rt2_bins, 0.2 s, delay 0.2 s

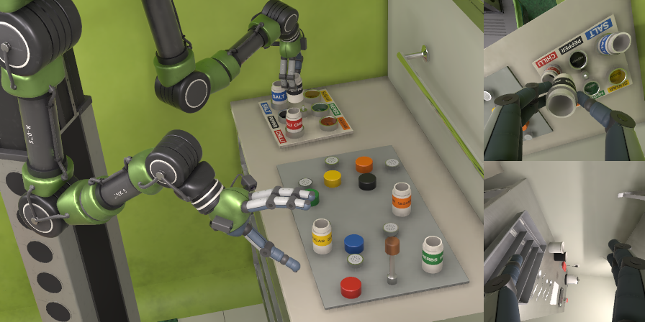R 532 -257 405, 98 -6 -20, 20 -2 98, 126, tips 0 -75 146, 12 74 147, -12 74 147. L 270 643 160, 0 -2 -100, 6 100 -2, 33, tips 0 24 143, 12 -26 146, -12 -27 146. Base. Camera 836 -1209 1246, -31 76 -57, 95 31 -10

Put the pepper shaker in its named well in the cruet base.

0 128 128 128 128 128 128 0 128 128 128 128 128 128 128 128 128 127 129 118 128 127 129 218 128 128 128 128 128 128 128 128 128 128 128 128
